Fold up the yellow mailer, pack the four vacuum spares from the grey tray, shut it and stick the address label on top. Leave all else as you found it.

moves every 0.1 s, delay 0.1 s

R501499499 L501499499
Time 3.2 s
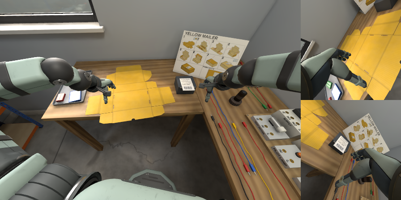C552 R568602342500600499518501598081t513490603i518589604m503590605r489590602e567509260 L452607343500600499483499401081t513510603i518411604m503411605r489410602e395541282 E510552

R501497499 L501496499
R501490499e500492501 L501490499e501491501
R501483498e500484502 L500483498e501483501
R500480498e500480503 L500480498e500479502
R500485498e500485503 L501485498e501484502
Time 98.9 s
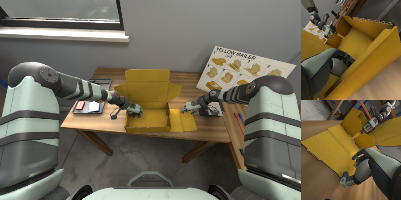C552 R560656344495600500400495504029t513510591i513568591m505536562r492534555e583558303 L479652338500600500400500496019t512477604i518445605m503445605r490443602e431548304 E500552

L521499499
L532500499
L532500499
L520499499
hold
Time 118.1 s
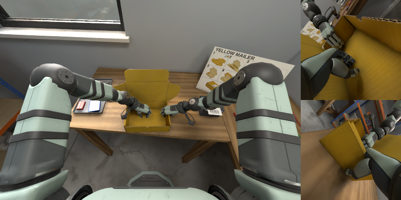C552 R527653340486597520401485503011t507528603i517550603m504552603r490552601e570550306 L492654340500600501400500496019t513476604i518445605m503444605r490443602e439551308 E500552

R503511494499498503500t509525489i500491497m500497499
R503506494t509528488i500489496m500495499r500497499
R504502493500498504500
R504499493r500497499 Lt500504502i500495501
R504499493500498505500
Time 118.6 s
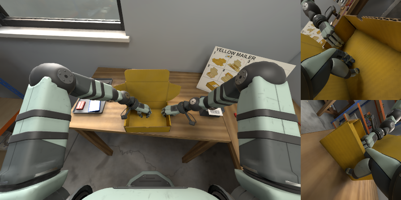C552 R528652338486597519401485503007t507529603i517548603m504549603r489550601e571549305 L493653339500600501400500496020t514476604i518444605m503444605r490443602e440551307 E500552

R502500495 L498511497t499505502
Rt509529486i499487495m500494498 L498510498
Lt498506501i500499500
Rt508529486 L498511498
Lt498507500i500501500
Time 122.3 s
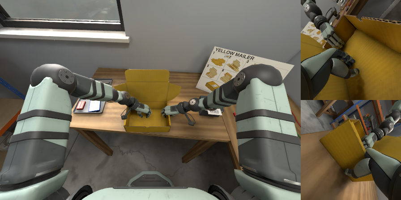C551 R526653340483597520402482502011t508525605i517547604m504549604r489549601e571551307 L492654340500600501400500496019t512476604i518445605m503444605r490443602e439552309 E500552

Rt504512497
Ri500499499
hold
R498509500
R497520501499499503500t501512497
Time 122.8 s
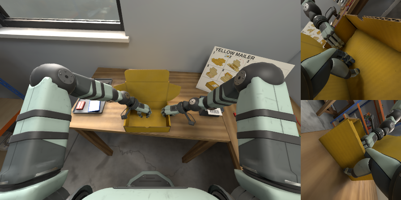C552 R527653339485597520401484503010t511526605i517547604m504549604r489549602e570550306 L492654340500600501400500496021t514478604i518444605m503444605r490443602e439551308 E500552

R496526501t503513496 Lt499504501
R498525500
hold
R499502504500500500500 L499502504499500500500i501497500
R499502504 Lt501503501
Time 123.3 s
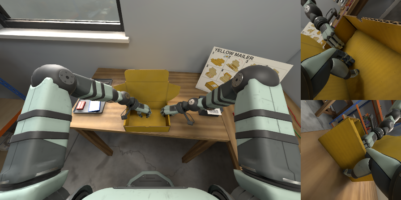C551 R525653341483596520402482503013t510522605i517546603m504549604r489549601e570552308 L492654340500600502400501496022t512478604i517444606m503444605r490443602e439552310 E500552

Lt501502501
Li500501500
Lt498500501i500503500
R498503499502500500500t503521493i500496499m500498499r501499500 Lt499499501
R499503498507500497500t505531487i500490496m500495498r501497499 Lt499499500
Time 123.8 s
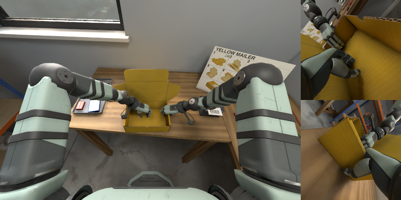C552 R526653340484597521401483503011t511524605i517547604m504549604r489549602e570550305 L492653339500600501400500496024t514480605i518443606m503444605r490443602e439551307 E500552

R499503498512500494500t505534484i500488495m500494497 Lt499498500
R499502497513500493500i500487494m500494497r500496498
R499502497511500494500r500496499 Lt498497499
R499503497t502531485
Lt498497499
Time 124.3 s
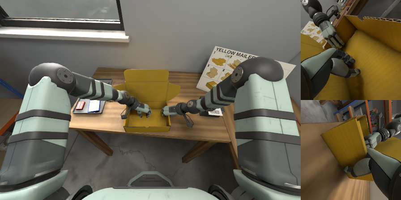C552 R527652340496593535400494503004t515528604i520544603m503546603r490547601e565545304 L492653339500600501400500496022t514479605i518444606m503444605r490443602e439551307 E500552

R500503497503499501500t501531485r500496499 L500503499
Lt498497499
hold
Rt500531485r501495498
Lt498497499
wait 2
R500504497t498526488i496491496m500498499r500496498 Lt499497499
R500507497t498523490i497493497m500499500
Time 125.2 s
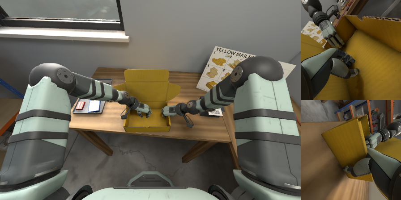C552 R527652340496593536400494502004t514529605i520544603m503546603r490547602e565545304 L492653339500600501400500496020t512477604i518445605m503444605r490443602e439551307 E500552

R500510497t497521491i497494497 Li499500500
R500512498t501520492i500496498r500498500 Lt500500501i499499500
R500514498t501519493i500497499m500499500r500499500 Lt501502501
R500514498t501518494
R501515498t501517494i500498499m501500500r500498499 Lt501503500
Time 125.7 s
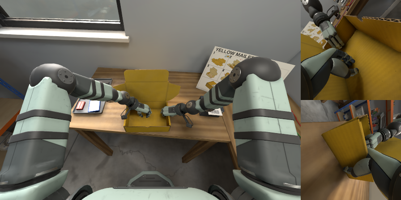C552 R527653341496593536400494503005t513528605i518545603m503547604r489547602e565546305 L493654339500600501400501496018t512475604i517445605m503444605r490443602e439551308 E500552

R501515498 Lt501503501
R501515498t501517494 Lt501504501i501500500
R501516498
Rt501516495i499498500m499500500 Lt501504501
Lt501504501
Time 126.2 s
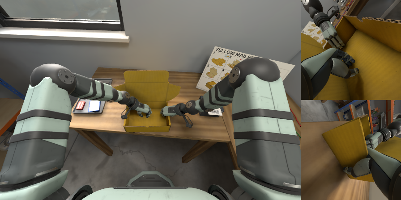C552 R526653341496593536400495503006t513528605i518545603m504547604r489547602e564546305 L493654340500600501400501496019t512475604i518444605m503444605r490443602e439552308 E500552

Lt501504501
R501515498 Lt501504501
Lt501505501
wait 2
R501505496 L499493500500500500500
R502497496 L499484502500500499500t501504500
R501496504503499502500t501515495 L501486505500496499500t501501500
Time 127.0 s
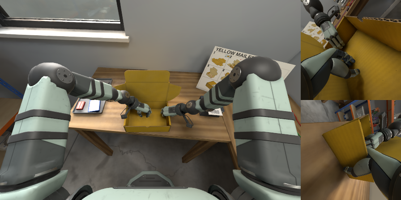C552 R527653340496594535400495503006t513529605i517546604m503548604r489547602e564545304 L492652339500600501400500496023t513479605i518444605m503444605r490443602e439550307 E500552

R499496513t501514495i500496498 L502493505500493499500t500498499
R499497519r501497499 L502498506500491500500t499497499
R499498520 L501500507499491500500
R499499512 L501502505t499498500
R500499504 L500503502500498500500
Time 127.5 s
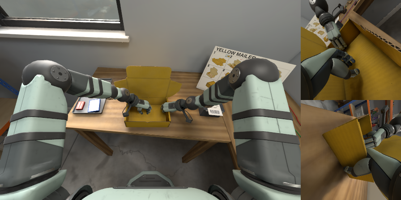C552 R527652348495593537400494502006t513529604i517547604m503548604r489548602e565547304 L493649343501600500402501483021t513477604i518444605m503444605r490443602e438548305 E500552

hold
hold
Rt500513495
hold
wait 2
Rm500498499
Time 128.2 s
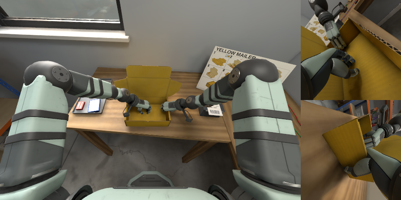C552 R527652348495593537400494502006t513529604i517547604m503548604r489548602e565547304 L493650343501600500402501482020t512477604i518444605m503444605r490443602e438549305 E500552

R500499498t501513496
hold
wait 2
L500502499
L500506499
L500509499
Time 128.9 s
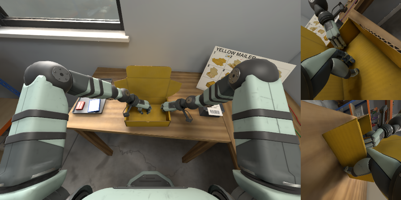C552 R527652348495593538400494502006t513529605i517547604m503548604r489548602e565547304 L493650343501600500402501482020t512477604i518444605m503444605r490443602e438549306 E500552

L499509499
L499508499t500501500
Ri500497499 L499507499
Rt500514495 L500507499
Lt499502501
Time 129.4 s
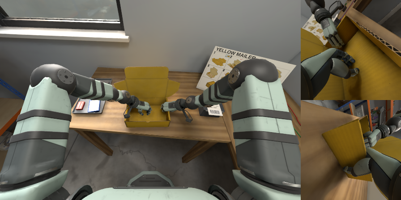C552 R527652348495593537400494502006t514529605i517546604m503548604r489548602e565547305 L493654343501600500402501482019t514476604i518444605m503444605r490443602e439552307 E500552

L499506498
Lt498502501
Rt499514495
hold
L498508498
L498509498t498502501
hold
L498510498t497503501
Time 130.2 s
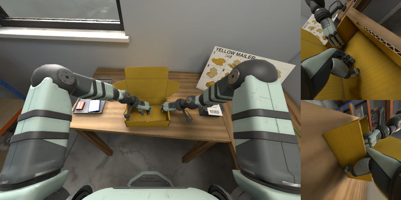C552 R527652348495593537400494502006t513529605i517547604m503548604r489548602e565547305 L493654344501600501402501482020t513476604i518445605m503444605r490443602e439552307 E500552

hold
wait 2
R499496498t500507498i500498500m500499500r500498499
R500495497t500501500i500500501m500499500r500499500
Rt500499500i500501500m500501500r500501500 L498510498t496503500
R500495497t500501500i500500499m500500499r500499500
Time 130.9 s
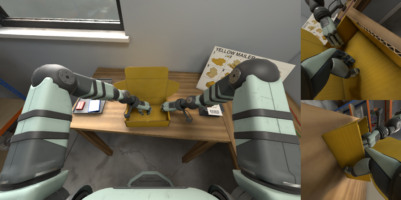C552 R527651348494592538400493502007t513527605i517547605m503548605r489548603e565547305 L493654344500600500402501482020t513476604i518445605m503444605r490443602e439552308 E500552

R501479491t500501499i500500499r500500499
R502460484499501500500t500501500i500501500m500501500r500501500
R501448484497506502500t501497499i500504500m500504500r500505500
R499446488494513505500t501498499i500503500m500503500r500503500
R495449496491520507500t500495499i500505500m500505500r500506500 L498509499t497503501i499500500
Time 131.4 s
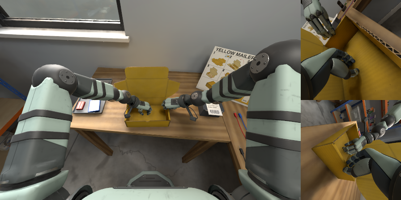C552 R527634342495593536401491508011t513526605i517550604m503551604r489551603e566533298 L494654344501600500402501482020t513477604i518445605m503444605r490443602e439552308 E500552

R492454502488525509500t499493500i500509501m500508501r500508500
R491456506487527510500t499491500i500512501m500511501r500508500 L498510499
R491455506487527510500t499490500i500513501m500511501r500509500
R491455505487527509500t500493500i500508500r500508500 Lt497503502i500499501
R489454506488528508500t500500501i500499500m501500500r500501500
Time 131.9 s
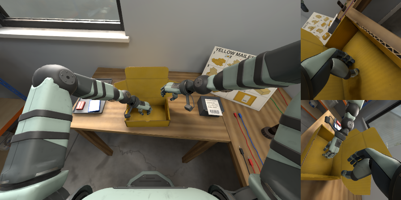C552 R523607343491598516421483558037t512515604i517565605m503564605r489563603e563513278 L494654344501600500402501482020t512477604i517445605m503444605r490443602e439552308 E500552

R484453507490529507500t500501500i500499500m501500500r500501499
R481451508492530506500t500501500m500499500
R479450509492531505500 Li501501499
R479452513492530504500t500501500i500498500m500498500r500498500 L497510499
R482460529492526502500t500504500m500499500 Lt497504500
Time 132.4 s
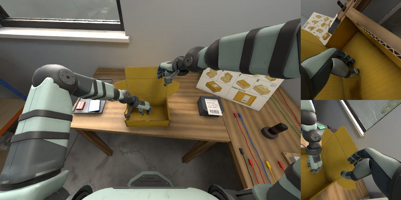C552 R515583347488599508460488591036t513515604i517563605m503563605r489564602e552505264 L494653344500600501402501482020t512477605i518444606m503444605r490443602e440552308 E500552

R487473542492520501500t500501500i500499500r500499500
R492498536494511500500t500504500i500497500m500496500r500497500
R497518522497505500500t500505499m500499500r500496500
R500526508t501516496i500491498m500496499
R501526502500500500500t500501500i500498500m500498500r500499500
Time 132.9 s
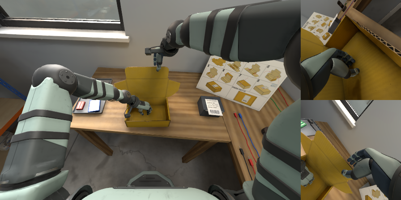C552 R510579361488599501484498599027t513520604i517559605m503560605r489560602e542510270 L494654344501600500402501482020t513477604i518445605m503444605r490443602e440552308 E500552

R500517500t500501501i500497500m500496500r500497500 L498510498
R500507500t499498502i500499501m500496501r500496500 Lt497505501
Rt500502501i500497501m500496501
Rt500504500i500496500m500495500r500496500
Rt500505500i500495500m500494500r500496500
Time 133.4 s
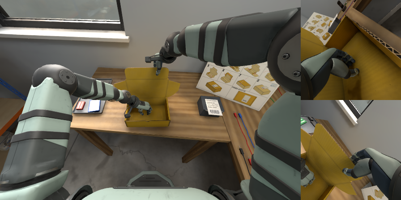C552 R510585361489599500483498599017t513525605i517555606m503555606r489555602e541511273 L494654344501600501402501482020t513477604i518445605m503444605r490443602e440552308 E500552

Rt500505500i500494500m500494500r500496500
Rt500504500i500495500m500495500r500495500
Rt500504500i500494500m500494500r500495500
Rt500505500i500493500m500494500r500495500
Ri500493500m500494500r500495500
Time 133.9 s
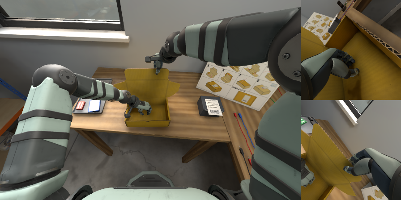C552 R510585361489599500483498599003t513531605i517548606m503547606r489548602e541511273 L494654344501600500402501482020t513477604i518445605m503444605r490443602e440552308 E500552

Rt500505500i500496499r500495500
Rt501511496i500492497m500497498r500493500
Rt503524489i499486494m500494496r500494500
Rt504532481i498481490m501492494 Lt497506501
Rr501495498
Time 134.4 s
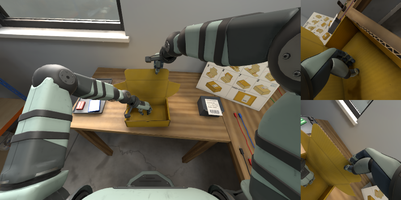C552 R510585361489599500483498599000t514534604i519545606m503543605r489541603e541511273 L494654344501600500402501482020t513477604i518445605m503444605r490443602e439552308 E500552

Ri497479490m501490495r502494497
Rt503530483
hold
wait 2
R500500501
R500500502 Lt497505501
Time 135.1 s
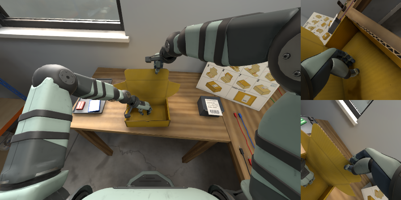C552 R510585361489599501483498599000t514534604i518544606m503542605r490540602e541511273 L494654344501600500402501482020t513477604i518445605m503444605r490443602e439552308 E500552

hold
hold
hold
R498502514505500501500
R497505528511501502500
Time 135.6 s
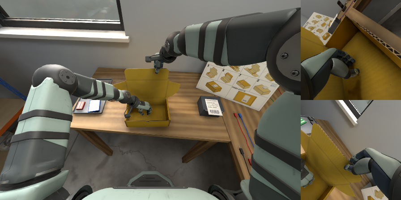C552 R510585362488599501483497599000t514534604i518544606m503542605r490540602e541511273 L494654344501600501402501482020t513477604i518445605m503444605r490443602e439552308 E500552

R497508534515501503500
R497512532517500503500
R497517527518500503500
R497521521518500503500e498514519
R497523513518500503500e502513518
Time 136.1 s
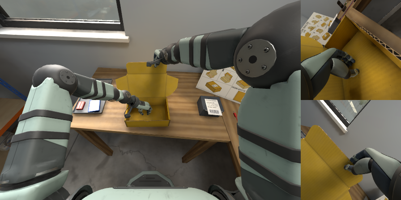C552 R509589380483593533485465592000t514534604i518545606m503542605r489541603e540518284 L494654344501600501402501482020t512477604i518445605m503444605r490443602e439553309 E500552

R497524507518500503500e501514516 Lt498504501
R497525502518500503500e497516515
R497526500518500503500e499518518
R497527499518500503500e503522522
R497528498517500504500e501527524
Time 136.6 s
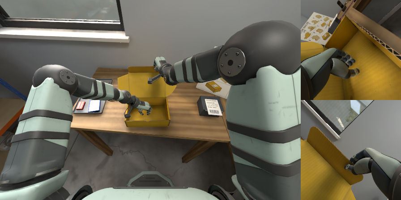C552 R509598383479576562488435575000t513535604i518545606m503543606r489541603e541526292 L494654344501600501402501482020t512477604i518445605m503444605r490443602e439553308 E500552

R497530498517500504500t503529484i498478489r501493496
R497529498516500503500
R497520498510500502500
Ri499480490
R498504499500500501500
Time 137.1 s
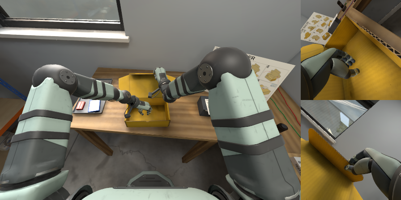C552 R509607383477559577490419558000t512534604i517544606m503543605r488541602e539537299 L494654344500600500402501482020t513477605i518445605m503444605r490443602e439552308 E500552

R498501496 Lt498503500
R498489483
R499475468
R500471458
R500475454498500501500 Lt497503501
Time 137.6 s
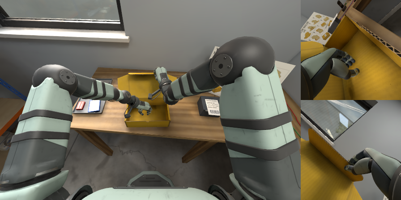C552 R509598372477559577490419558000t512534604i517543606m503543605r488541602e545528294 L494654344501600501402501482020t513477604i518445605m503444605r490443602e439552308 E500552

R500484459
R500492465497500501500 L498510499
R499497468496499500500
R500497477 Li499500501
R500498489t504531483i499482491m501492496r503492496 Lt498503502
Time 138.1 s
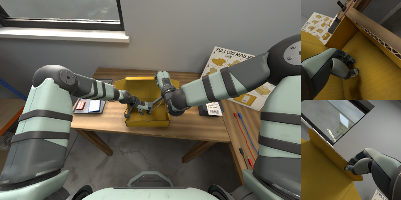C552 R509592355476562575490421561000t512533605i517543606m503543605r488541602e569531296 L493654344501600500402501482020t513477604i518445605m503444605r490443602e439553308 E500552

Li499499501
hold
Rt503530484r501494497 L498511499
Rt501515494i499491496m500496498r500497499
R501501500t499500500i499500500m499500500r499500500 Li500499500
Rt500499500i500501500m500501500r500501500
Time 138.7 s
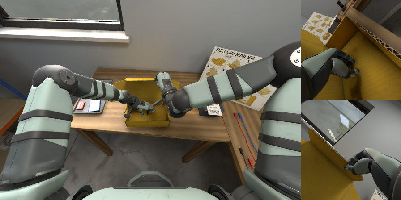C552 R509592354476562575490422561000t513533605i518543606m503543605r489541602e571532296 L494654344501600501402501482019t513476605i517445606m503444605r490443602e439552308 E500552

Ri500501500
Rt500500499i500501500m500501500r500501500 Li501499499
Rt500501500r501500500 Lt497504500i501500499
R504501499t500498499i500503499m500504499r500504500 Lt497504500
R510501498499499499500t500494500i500509500m500509500r501506499e481472481 Lt497504500
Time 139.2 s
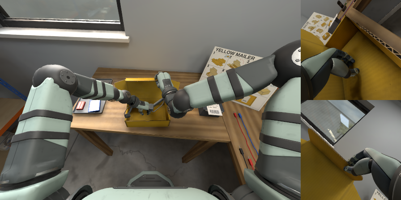C552 R510592354476562575490422562002t513531605i517546606m503545606r489543603e571531295 L494654344501600501402501482020t513476604i518444605m503444605r490443602e440552308 E500552

R515501498498498499500t500491499i500512498m500514500r501514499e461455467 Lt497504501
R518499498499498499500t500489500i500514498m501512500r501514499e443457461
R518498499499498499500t500489500i500511499m501510500r501515500e428472463
R514496500t500493500i500508500r500509500e450487477
R507497501i500503501m500503500e499498497
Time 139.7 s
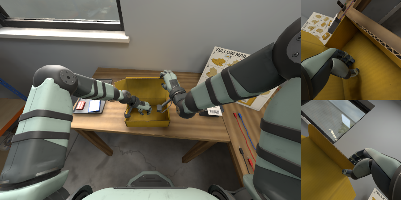C552 R518592353476564573486423563030t513518604i517562604m504561605r490561602e544514279 L494654344500600501402501482020t512477604i518444605m503444605r490443602e440553308 E500552

Ri500500501r499501500e535503510
Re546507513
Ri500498500e546511513
R500500500500500500500e545515513
Re544519512
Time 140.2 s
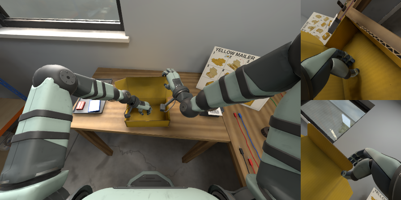C552 R519592353475564573487424563034t512516604i517564605m504563605r489564602e561517283 L493654344500600500402501482020t513477604i518444605m503444605r490443602e439552308 E500552

R499501501i500498500e543523511
R500501501e542527510
Ri501498500e540530509
Re537533508
Re534536506
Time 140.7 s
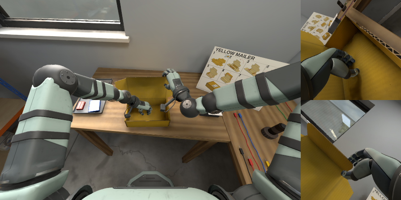C552 R519592353475564573487423563034t512516604i518563605m504563605r489564602e584529288 L494654344500600501402501482020t513477604i518444605m503444605r490443602e439553308 E500552

R499501500e531537505
R502501500499500499500t500499500i500499500m500501500r500501500e530535500 Lt497503501
R516501499496497497500e535519483
R531501497491493494500i499500500e540504463
R540502494488491493500e540498453
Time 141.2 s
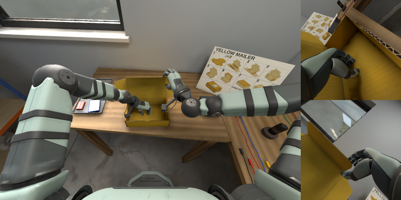C552 R522592353475566571484425564035t512516604i518563605m504563605r489564602e601546287 L494654344501600500402501482020t513477604i518444605m503444605r490443602e440552308 E500552

R549507491484490491500e538502447
R556512489481490489500t500498500i500502500m500502500r500501500e535509445 L498507499t498507501i500497500m500497500r500498500
R558519485480493490500i500503500r500502500 L497485499t498509501i500495501m500495501r500495500
R555526482482497492500t500498500 L497459499t499510500m500496500
R551529479485499493500 L499439498t501504500
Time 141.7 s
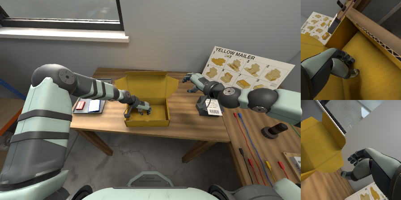C552 R549597347479587545463450578038t512514604i518564605m503565605r489565602e620549260 L493652343500600500402500482026t511481605i518442605m503442605r490442602e439550307 E500552

R550529477486500493500e517544473 L497437495t502498500i499500500m500500499r499500500
R551530477486501493500e512547479 L484445493500499500500t501499500i500497500m500497500r500498500
R549530479487501493500 L468457491500497500500t501503499i500494499m500494500r500494500
R530519487491500495500 L451474489500496500500t500508499i500491499m500490500r500491500
R509506495 L441487487500496500500t500511500i500489500m500489501r500489500
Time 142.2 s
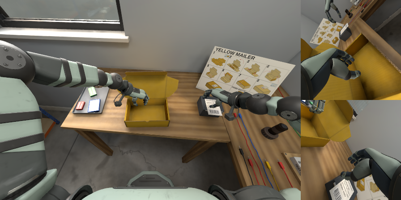C552 R578615334490598519458478588040t512513604i517566605m503565605r489566602e628573244 L484622341501600501402501479037t512485605i518436605m503436605r490436603e427528291 E500552

L437494485499495500500t500512500i500488500m500488500r500489500
L437495484499495500500t500512500i500488500m500489500r500488500
L438495484500495500500t500512500i500489500m500489500r500488499e466498471
L439496484500495501500t500512499i500492500m500489500r500488499e468500471
L439499484500496501500m500492500
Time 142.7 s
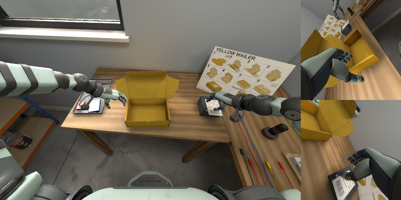C552 R580615334491598518458480589040t512513604i517566605m503565605r489566602e629573244 L455619334501600500404501471068t512501605i518420605m503421605r489420603e412525278 E500552

L438501483500496501500i500496499r500496500
L438502484499496501500
L438502483499496501500
L439502483500496501500i500499500
L439502483500496501500
